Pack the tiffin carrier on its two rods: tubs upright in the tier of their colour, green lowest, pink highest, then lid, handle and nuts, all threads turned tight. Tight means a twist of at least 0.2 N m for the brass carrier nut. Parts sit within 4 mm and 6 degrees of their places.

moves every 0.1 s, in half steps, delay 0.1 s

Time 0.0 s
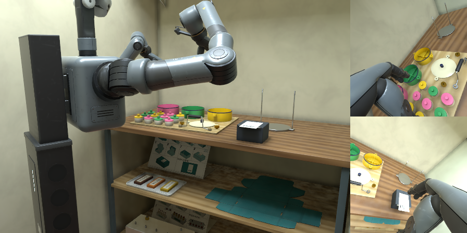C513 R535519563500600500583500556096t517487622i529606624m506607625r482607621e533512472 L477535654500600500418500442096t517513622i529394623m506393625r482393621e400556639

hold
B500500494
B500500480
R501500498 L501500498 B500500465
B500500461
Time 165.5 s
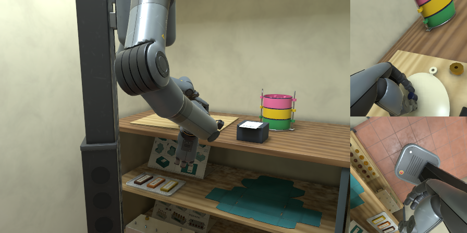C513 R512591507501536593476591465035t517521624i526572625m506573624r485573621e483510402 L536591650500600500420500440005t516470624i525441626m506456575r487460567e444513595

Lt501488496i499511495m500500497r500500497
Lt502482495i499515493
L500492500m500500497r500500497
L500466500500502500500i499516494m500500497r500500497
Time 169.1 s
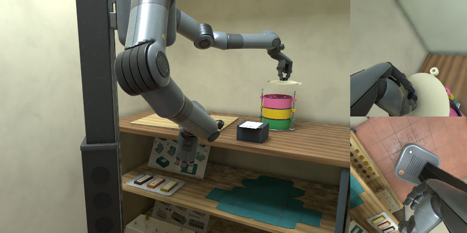C513 R512591507501536593476591465035t517521624i526572625m506573624r485573621e483510402 L640535637501600500411500455004t516468623i524442625m506455563r487458557e532486598

hold
hold
L483508493500496500500
L466516489500490500500
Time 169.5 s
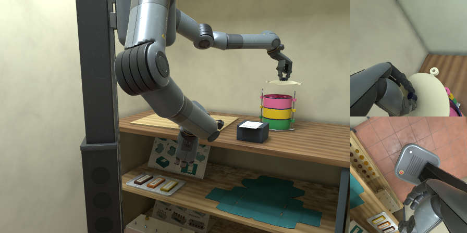C513 R512592507501536593476591465035t517521624i526572625m506573624r485573621e483510402 L638536636500600500411500454004t516468623i524442625m506455563r487458557e530488599

L466524494501490498500
L476526496501494498500
L488518497
L498506496
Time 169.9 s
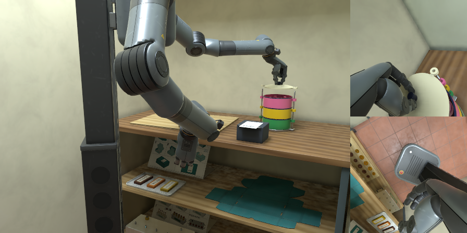C513 R512591507501536593476591465035t517521624i526572625m506573624r485573621e483510401 L633541635501600501414501449004t516468623i524442625m506455563r487458557e524494601

hold
hold
hold
hold
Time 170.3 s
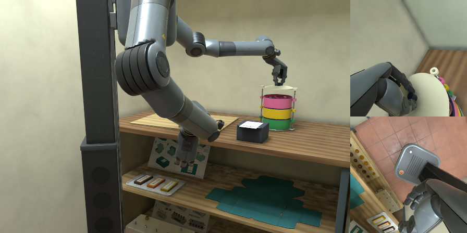C513 R512591507501536593476591465035t517521624i526572625m506573624r485573621e483510402 L633541635501600501414501449004t516468623i524442625m506455563r487458557e524494601

hold
L499496502
hold
hold
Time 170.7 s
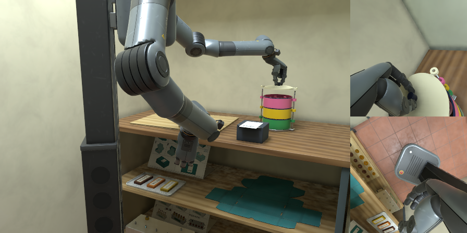C513 R512591507501536593476591465035t517521624i526572625m506573624r485573621e483510402 L633541635501600501414501449004t516468623i524442625m506455563r487458557e524494601

hold
L498506499497500501500
L499514497
L501516498
L501514498498500499500
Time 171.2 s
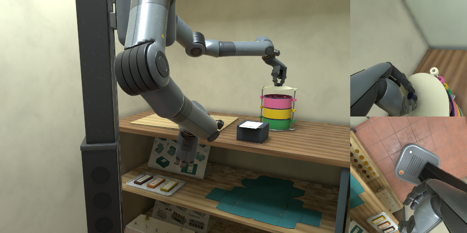C513 R512591507501536593476591465035t517521624i526572625m506573624r485573621e483510402 L633543635501600499414500449004t516468623i524442625m506455563r487458557e524494600

L500508500
hold
hold
hold
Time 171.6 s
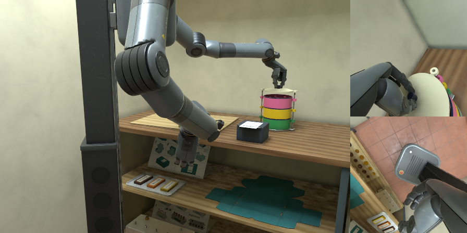C513 R512591507501536593476591465035t517521624i526572625m506573624r485573621e483510402 L633545635501600499414500449004t516468623i524442625m506455563r487458557e524494600

L500516500502500501500
L499532502
L500530500
L500520500
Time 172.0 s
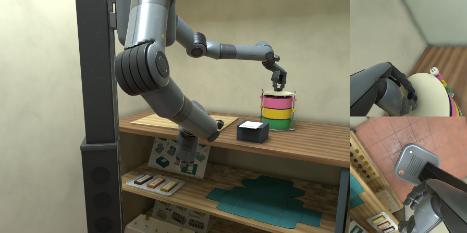C513 R512591507501536593476591465035t517521624i526572625m506573624r485573621e483510402 L633550635500600499414500449004t516468623i524442625m506455563r487458557e525495598

hold
L497502501
hold
Lt506484495r500499500
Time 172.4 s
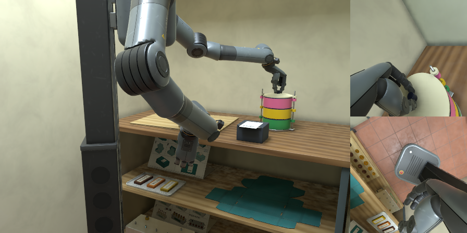C513 R512591507501536593476591465035t517521624i526572625m506573624r485573621e483510402 L633552635501600499414500449004t516468623i524442625m506455563r487458557e525495598

Lt504488497i499513495
Lt501496499i499504499r500500499
L500498500t499500500i500499500r500501500
Lt500501500i500499500
Lt500502500i500498500
